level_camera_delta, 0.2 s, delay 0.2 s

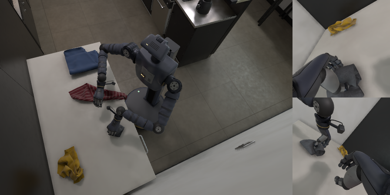R -228 1377 550, -4 86 -50, -8 -51 -86, 30, tips 15 24 124, 21 69 125, 4 69 125, -13 70 122, -28 72 109. L -122 1435 358, -3 100 -4, 48 5 87, 52, tips 15 -13 124, 21 -80 126, 3 -81 126, -12 -81 122, -28 -84 109. Base. Camera 2252, 10 90 42, 99 -11 0

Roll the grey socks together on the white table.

R500500500500500500501t500500500i500500500m500500500r500500500l500500500 L500485500487500506506t500503500i500497500m501497500r500497500l500497500 B500500500
